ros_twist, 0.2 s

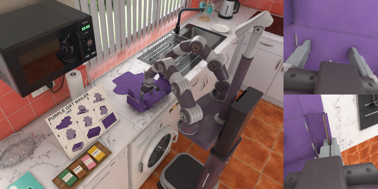R 493 -133 1032, 13 -34 -93, -1 -94 34, 6. L 524 47 926, 10 0 -99, -4 -100 0, 94. Base. Camera -305 1007 2137, 49 -54 -69, -72 -69 2

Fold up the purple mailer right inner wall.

right_twist: {linear: {x: 0.001, y: 0.002, z: 0.001}, angular: {x: 0.00, y: 0.00, z: 0.00}}
right_gripper: {position: 0.042}
left_twist: {linear: {x: 0.000, y: 0.000, z: 0.000}, angular: {x: 0.00, y: 0.00, z: 0.00}}
left_gripper: {position: 0.094}
cmd_vel: {linear: {x: 0.000, y: 0.000}, angular: {z: 0.00}}
